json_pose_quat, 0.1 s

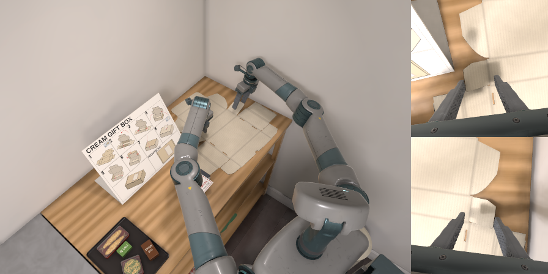R 805 -473 58, 17 13 -98, 14 -98 -11, 66. L 763 -172 57, 18 -8 -98, 15 -98 11, 66. Base. Camera 9 372 1182, 50 -39 -77, -61 -79 0
{"right": {"position": [0.805, -0.473, 0.058], "rotation": [0.061, -0.992, -0.067, -0.089], "gripper": 0.066}, "left": {"position": [0.763, -0.172, 0.057], "rotation": [0.050, 0.992, 0.080, 0.089], "gripper": 0.066}, "base": [0.000, 0.000, 0.000]}

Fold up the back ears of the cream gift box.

{"right": {"position": [0.800, -0.431, 0.088], "rotation": [0.164, -0.980, -0.058, -0.092], "gripper": 0.064}, "left": {"position": [0.766, -0.214, 0.088], "rotation": [0.153, 0.981, 0.084, 0.088], "gripper": 0.064}}
